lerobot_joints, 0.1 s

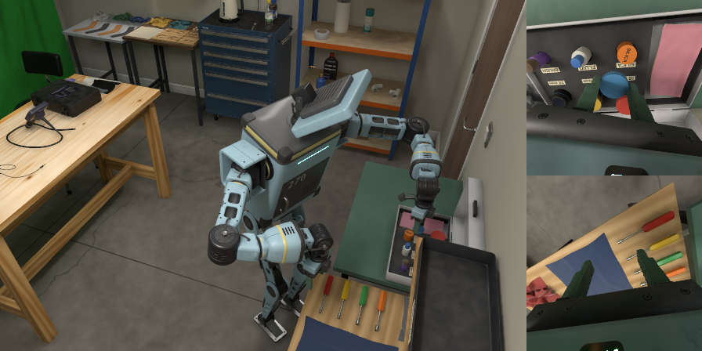R joints 102 56 -97 121 85 -83 53, 392 -245 978, 1 0 -100, -21 98 0, 70. L joints 98 51 -95 103 80 -79 63, 484 273 948, 8 2 -100, -18 98 1, 43. Torso joints 491. Base. Camera 959 -985 2192, -58 51 -63, 66 75 0
{"right_j1.pos": 102.3, "right_j2.pos": 56.0, "right_j3.pos": -96.6, "right_j4.pos": 121.2, "right_j5.pos": 84.7, "right_j6.pos": -83.4, "right_j7.pos": 53.2, "right_grip.pos": 63, "left_j1.pos": 98.2, "left_j2.pos": 50.7, "left_j3.pos": -95.4, "left_j4.pos": 102.5, "left_j5.pos": 79.8, "left_j6.pos": -79.4, "left_j7.pos": 63.4, "left_grip.pos": 39, "t1.pos": 490.6, "forward.pos": 0.0, "left.pos": 0.0, "turn_left.pos": 0.0}

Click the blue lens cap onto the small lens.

{"right_j1.pos": 102.3, "right_j2.pos": 55.9, "right_j3.pos": -96.6, "right_j4.pos": 121.1, "right_j5.pos": 84.8, "right_j6.pos": -83.3, "right_j7.pos": 53.1, "right_grip.pos": 63, "left_j1.pos": 98.7, "left_j2.pos": 43.4, "left_j3.pos": -95.2, "left_j4.pos": 93.3, "left_j5.pos": 81.0, "left_j6.pos": -79.5, "left_j7.pos": 68.4, "left_grip.pos": 31, "t1.pos": 490.7, "forward.pos": 0.1, "left.pos": -0.1, "turn_left.pos": 0.0}
